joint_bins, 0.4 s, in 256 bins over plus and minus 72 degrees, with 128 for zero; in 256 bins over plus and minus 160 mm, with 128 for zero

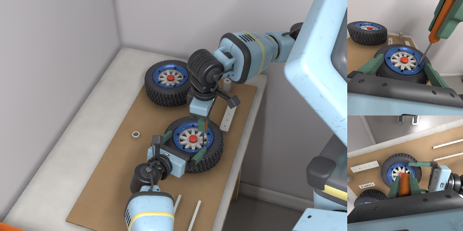R joints 101 12 -80 82 -95 98 52, 494 -16 186, 0 1 -100, -31 95 1, 22. L joints 66 31 -66 78 -51 43 -79, 537 15 98, 10 -96 -27, -99 -10 0, 110. Torso joints 487. Base. Camera 43 627 1078, 45 -51 -74, -78 -63 -4

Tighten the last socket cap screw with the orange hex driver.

129 128 126 128 129 127 39 29 128 128 128 128 128 128 128 254 128 128 128 128
